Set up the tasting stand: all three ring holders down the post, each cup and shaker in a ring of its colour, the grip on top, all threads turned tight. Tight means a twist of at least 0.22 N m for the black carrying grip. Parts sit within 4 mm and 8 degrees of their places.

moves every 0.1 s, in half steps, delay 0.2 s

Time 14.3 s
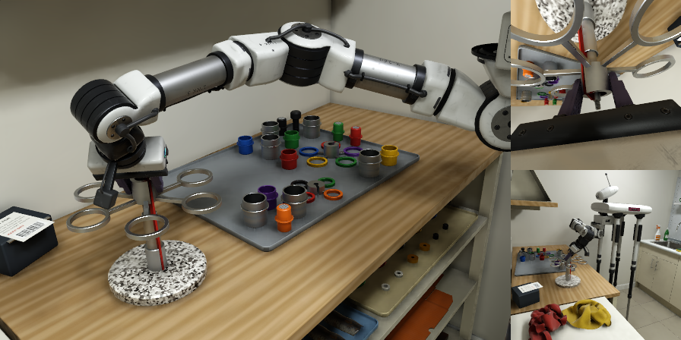C525 R448594434498578563400500497041e518542456

R501504498
hold
hold
R500504500
R501510498
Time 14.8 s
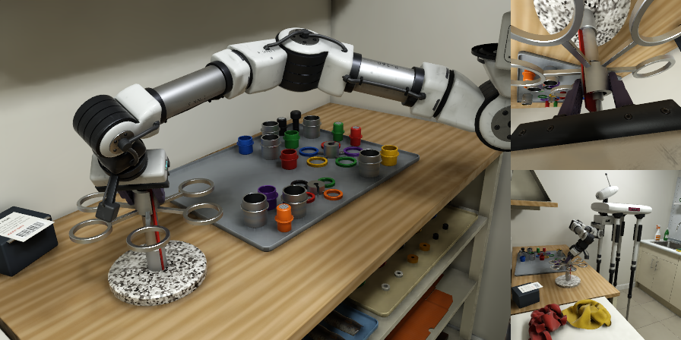C525 R449598434498578562400500497041e518545457

R501512498e500500497
R500512500e502490494
R500512500e502490494
R500512500e501494496
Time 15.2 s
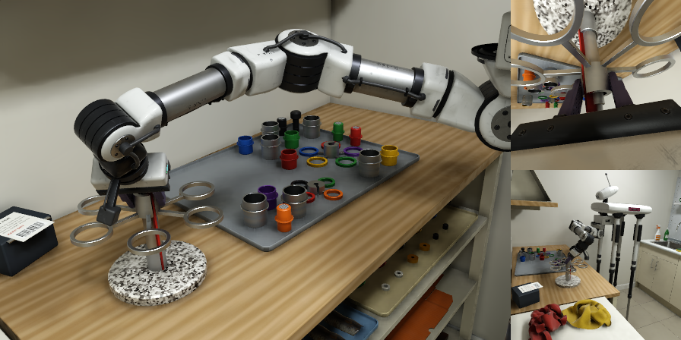C525 R449599434498578563400500498041e518545456

hold
hold
hold
R500518500
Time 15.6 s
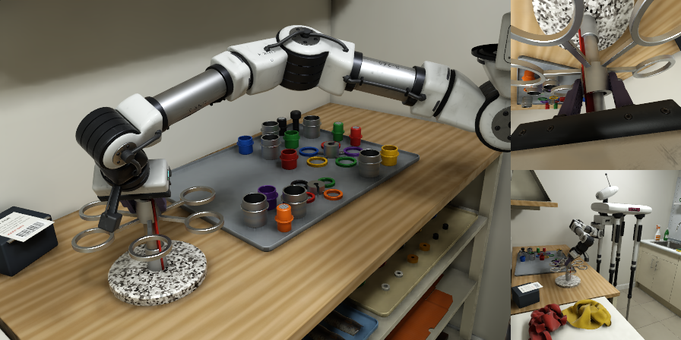C525 R449602434498578562400500498041e518544456

R498536499
R498548499
R498546499502498501500
R498544499
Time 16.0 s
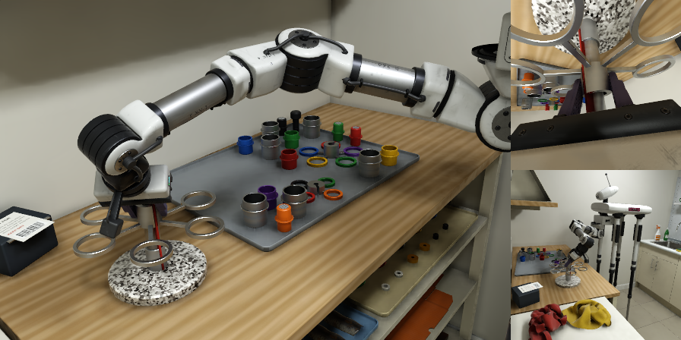C525 R449606434498578562400500498041e517546456

R500540500500498500513
R497536500
R497536500
hold
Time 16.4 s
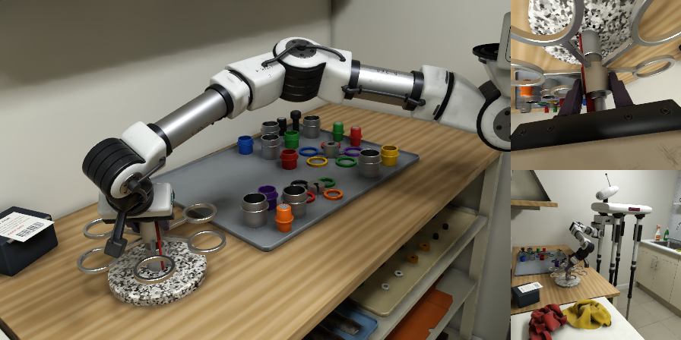C525 R449612434498577564400500497041e516549455

hold
hold
hold
R500474503
